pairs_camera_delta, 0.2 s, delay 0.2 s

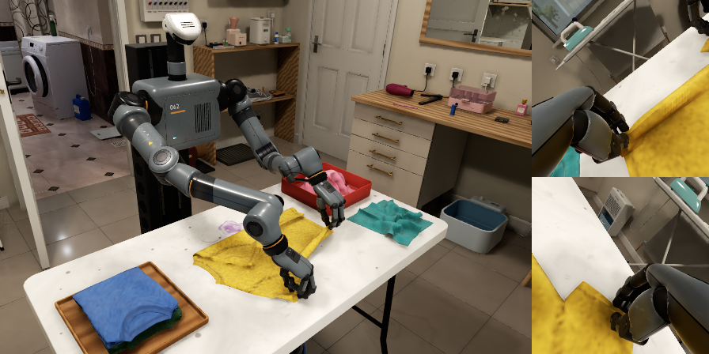R 76 296 1056, -8 89 44, 95 21 -25, 9, tips 19 39 120, 25 64 123, 6 65 122, -13 40 63. L 205 151 1294, 5 93 35, -69 -23 69, 0, tips 18 -43 121, 25 -58 123, 6 -56 123, -14 -43 56. Base. Camera 735, 4 -90 -43

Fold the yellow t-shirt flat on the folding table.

R: position x=-6 y=+2 z=+2 rotation rx=+0.1 ry=-0.1 rz=+0.3 grip=-9 thumb thumb_x=+0 thumb_y=+7 thumb_z=-1 index index_x=+0 index_y=-7 index_z=-1 middle middle_x=+0 middle_y=-7 middle_z=-1 ring ring_x=+0 ring_y=+0 ring_z=-4 | L: position x=+0 y=+0 z=+0 thumb thumb_x=+1 thumb_y=-6 thumb_z=-2 index index_x=+0 index_y=+5 index_z=-2 middle middle_x=+0 middle_y=+3 middle_z=-1 ring ring_x=+0 ring_y=+0 ring_z=+0 | base forward=+0 left=+0 turn_left=+0.0
